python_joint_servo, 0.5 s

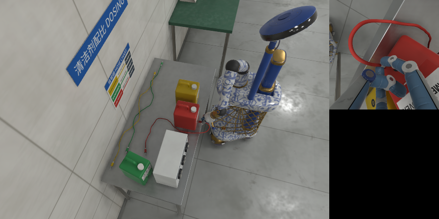R joints -70 40 12 110 -62 42 129, 270 433 858, 50 1 -87, 87 2 50, 17, tips 0 28 101, 10 -5 144, -10 -4 144. Torso joints 535. Base. Camera 167 1367 2559, 22 -48 -85, -95 -30 -8
arm.servo_j([-1.214, 0.691, 0.203, 1.918, -1.078, 0.741, 2.243])
arm.gripper.move(0.017)
arm.move_thumb(0.000, 0.028, 0.101)
arm.move_index(0.010, -0.005, 0.144)
arm.move_middle(-0.010, -0.004, 0.144)
torso.move(0.535)
base.move(0.000, 0.000, 0.000)

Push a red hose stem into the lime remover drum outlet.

arm.servo_j([-1.170, 0.699, 0.187, 1.892, -1.082, 0.723, 2.190])
arm.gripper.move(0.002)
arm.move_thumb(0.000, 0.028, 0.102)
arm.move_index(-0.004, 0.001, 0.139)
arm.move_middle(0.003, 0.002, 0.140)
